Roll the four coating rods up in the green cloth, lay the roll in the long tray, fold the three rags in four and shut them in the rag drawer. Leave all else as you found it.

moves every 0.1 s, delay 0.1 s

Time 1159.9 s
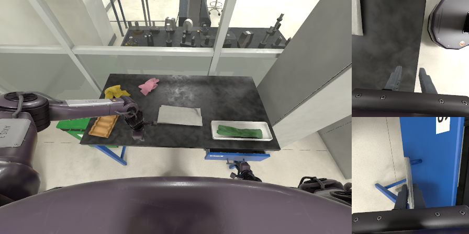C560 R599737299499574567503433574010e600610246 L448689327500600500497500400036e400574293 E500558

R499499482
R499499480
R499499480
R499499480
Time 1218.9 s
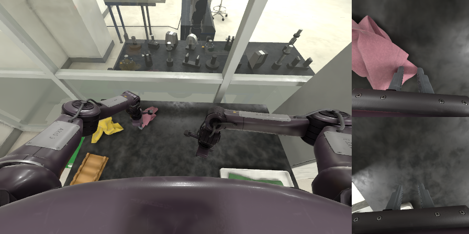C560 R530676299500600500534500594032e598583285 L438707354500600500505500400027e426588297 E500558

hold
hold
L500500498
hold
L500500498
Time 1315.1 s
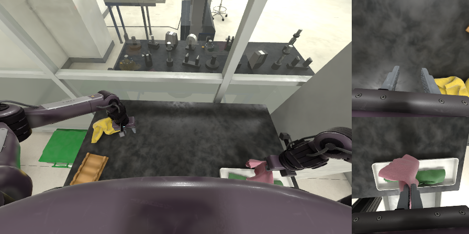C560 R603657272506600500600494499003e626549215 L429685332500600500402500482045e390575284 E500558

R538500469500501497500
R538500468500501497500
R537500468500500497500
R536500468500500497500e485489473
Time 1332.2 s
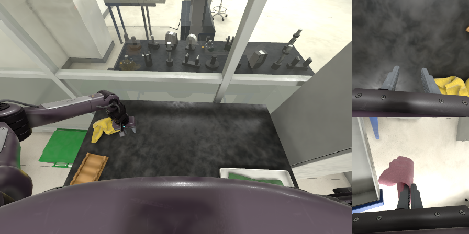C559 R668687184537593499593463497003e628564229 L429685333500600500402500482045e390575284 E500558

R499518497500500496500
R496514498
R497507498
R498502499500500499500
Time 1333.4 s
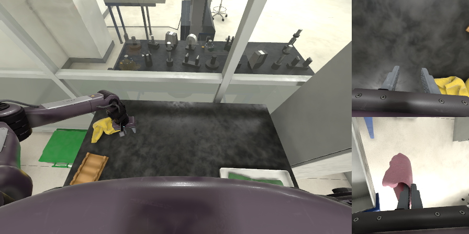C559 R668694184541591499591459497003e626570228 L429685333500600500402500482045e390575284 E500558

R481515497
R475515497500500499500
R470512497
R466509498
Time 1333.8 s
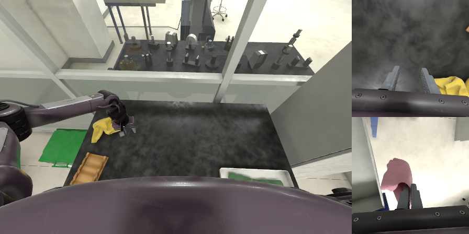C559 R659700183542591499591458497003e625575227 L429685333500600500402500482045e390575284 E500558

R465507498
R466507499
R466509499
R466511499
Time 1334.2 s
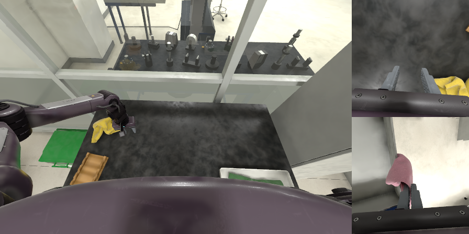C559 R644704182542591499591458497003e624578227 L429685333500600500402500482045e390575284 E500558

R467512499
R467513499e492517500
R466513499
R466513500
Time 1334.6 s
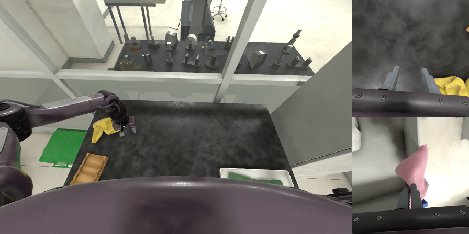C559 R627711182542591499591458497003e620587226 L429685333500600500402500482045e390575285 E500558

R467513499
R467513499
R468514499
R468515499500500501500
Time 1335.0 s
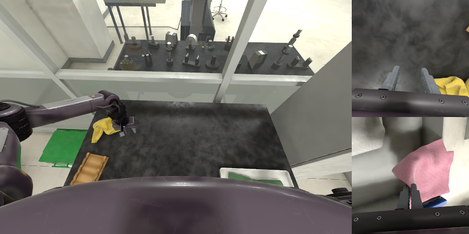C559 R614716182542591499591458497003e617593224 L429685333500600500402500482045e390575285 E500558

R469515499500500503500e488517500
R472514500500500503500
R475512501500500502500
R483508500500500502500
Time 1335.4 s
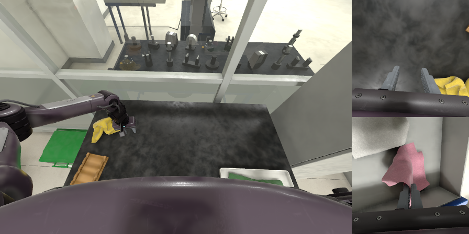C559 R600723182538592499592462497003e610601223 L429685333500600500402500482045e391575284 E500558

R490505499
R495503499
hold
hold
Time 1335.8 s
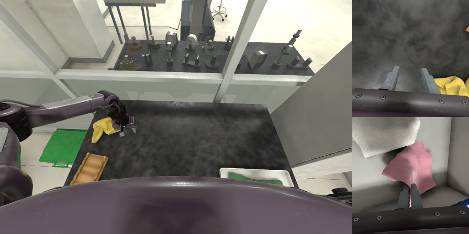C559 R597725182537593499593463498003e609603223 L429685333500600500402500482045e390575285 E500558

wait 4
R499502499
R498504499501500501500
R496508499
R494511499500501501500
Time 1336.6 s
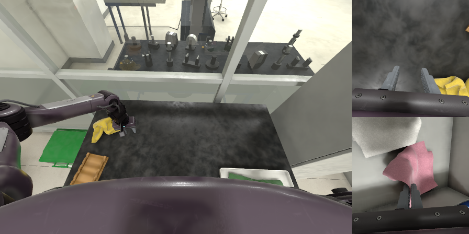C559 R597726182537593499593463497003e609603222 L429685333500600500402500482045e391575284 E500558

R491514499500501502500
R489515498500500503500
R487514498500500504500
R485513499500500504500
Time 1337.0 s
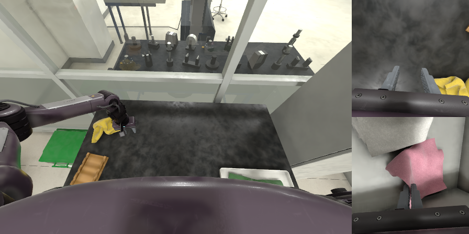C559 R593733182533594499594467497003e605607221 L429685333500600500402500482045e391575284 E500558

R484511499500500504500
R483509499500500505500
R484506499501500506500e495505503
R485504500501500506500
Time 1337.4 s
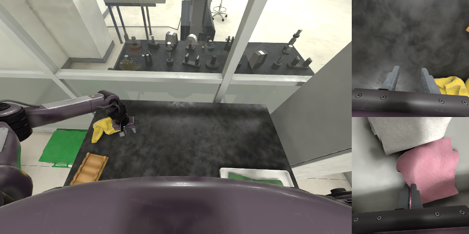C559 R585737182525597499597475496003e601610220 L429685333500600500402500482045e391575285 E500558

R489503500500500504500
R493502500500500502500
hold
R499500499500500501500
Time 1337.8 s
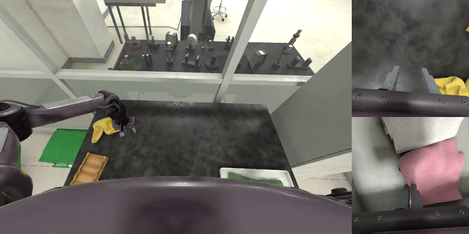C559 R582738182521598500598479496003e600611220 L429685333500600500402500482045e391575284 E500558

hold
hold
R498500500500500501500
R495500500500500503500
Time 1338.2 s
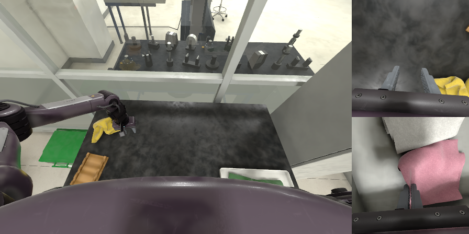C559 R581738182520598499598480496003e600611221 L429685333500600500402500482045e391575285 E500558

R491500499500500505500
R486499499501499507500
R482499499501499509500
R481500499500500509500
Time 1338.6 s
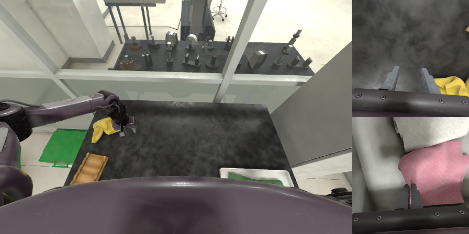C559 R576738182512599500599488497003e600611221 L429685333500600500402500482045e391575284 E500558

R481501500500501507500
R481502500500500505500
R483502500500500503500
R487502500501500502500
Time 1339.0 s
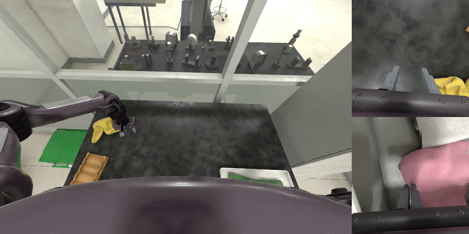C559 R568739182502600500600498497003e600611220 L429685333500600500402500482045e391575284 E500558

R491501499500500502500
R494501499
hold
hold
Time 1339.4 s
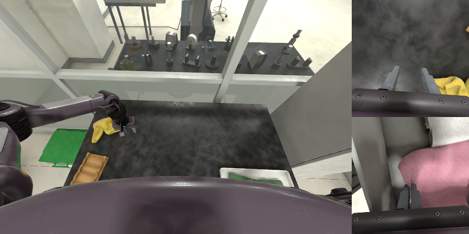C559 R564739182500600500600500497003e598612220 L429685333500600500402500482045e391575285 E500558

hold
R500500499501500500531
Re499501503
hold
hold
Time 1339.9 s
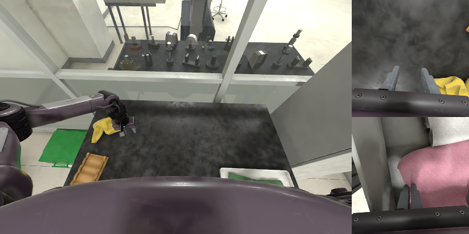C559 R564739182500600501600500497008e598613221 L429685333500600500402500482045e391575285 E500558

hold
hold
hold
hold
R500495499
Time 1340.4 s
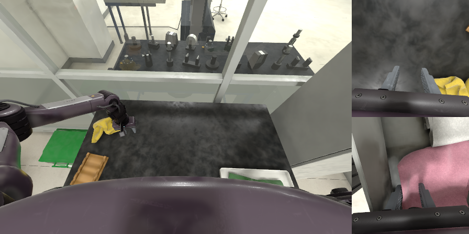C559 R564739182500600500600500497034e598613221 L429685333500600500402500482045e391575285 E500558

R499489499
R499482500
R500474500
R503467500
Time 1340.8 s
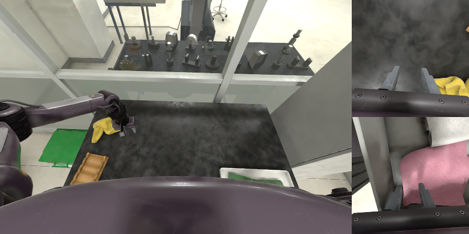C559 R564734182500600500600500497034e601610221 L429685333500600500402500482045e391575285 E500558

R508464501500500500500e522480509
R514464503e523477511
R518465504e524474509
R521467505
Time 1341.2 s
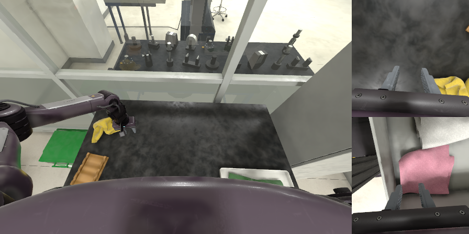C559 R567719183500600500600500497034e610602225 L429685333500600500402500482045e391575285 E500558

R522469505
R522473505
R520478505e516471501
R515486504e511477499
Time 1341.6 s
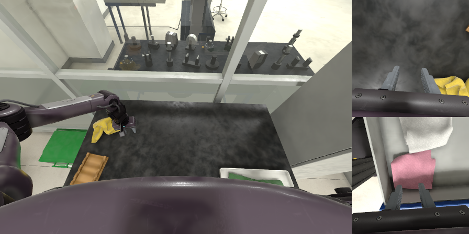C559 R577705186500600500600500497034e620589227 L429685333500600500402500482045e390575284 E500558

R509491501e506486501
R504496500
R501499500
hold
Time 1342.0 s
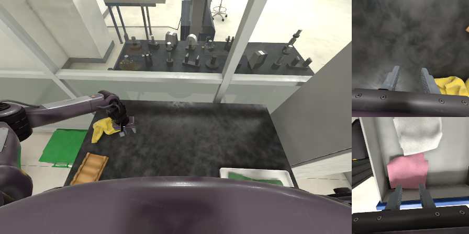C559 R581701187500600500600500497034e623582227 L429685333500600500402500482045e390575284 E500558

hold
R498499504500499500500 L497499499500499500500
R495498510500498500500 L494498498500497500500
R490496520500496500500 L488497497501494500500
R486493528500494500497 L484496497501491500497
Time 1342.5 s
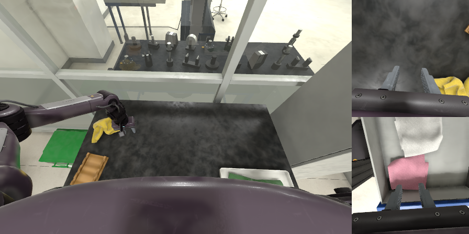C559 R580700190500600500600500498034e623581228 L428685333500600499402500480045e390575284 E500558

R482492536500493500500 L480496496500489500500
R479491540500492500500 L477496496500488500500
R477491542500491500500 L476496496500487500500
R477492540500491500500 L476497495500487500496
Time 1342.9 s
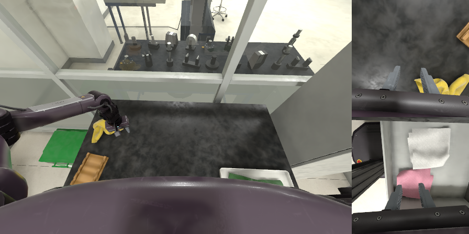C559 R573697205500600500600500509034e625577231 L419684331500600500407500464042e385573279 E500558

R476492539500491500500 L476499495500488500500
R475493538500491500500 L477499495500488500500
R472493538500491500500 L478499495500487500500
R470494537500491501500 L478499495500488500500
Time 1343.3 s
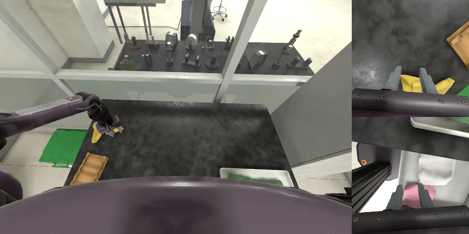C559 R562693223500600500597500523031e625576235 L409683329500600500415500447038e381572274 E500558

R469494537500491501497e492518518 L477500495500488500500
R469494536500491500500 L477500495500488500496
R471494537500491500500 L477499495500488500500
R473493536500490500500 L477499495500487500495
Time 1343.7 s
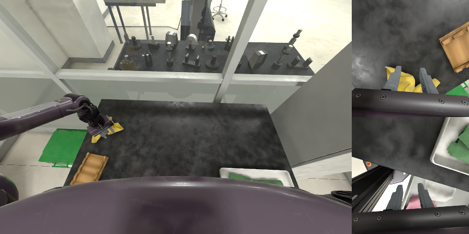C560 R548690240500600500593500536028e622584242 L399683328500600500427500432038e378571270 E500558

R476493537500489500500 L476499495500487500500
R479492539500489499500 L475500495500486500500
R481490540499488499500e472526529 L475502496500485500500
R483489541499487499500e472518533 L473504496501485501500
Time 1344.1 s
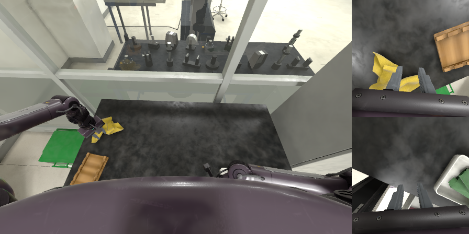C560 R537687258499600501586500551028e613597250 L388683326500600500443500418033e376571266 E500558

R484489543500486499500e474509538 L473505496501485501500
R484488542500486500497e477496546 L474507496500485500500
R484487540500486500500e478486550 L476507497500485500500
R485487540500486500500e479479548 L477508498500485500500
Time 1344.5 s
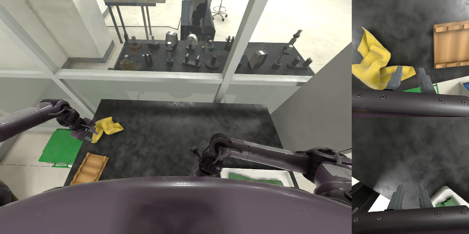C560 R528681280500600500572500569028e600598273 L374686324500600500466500406033e376572264 E500558

R485488538500484500500e479474544 L479510499500486500500
R486487535500483500500e479470540 L481511499500487501500
R488488530500485500500e481471533 L484512498500488501500
R490490525500487500500e483475526 L487511498501490500500
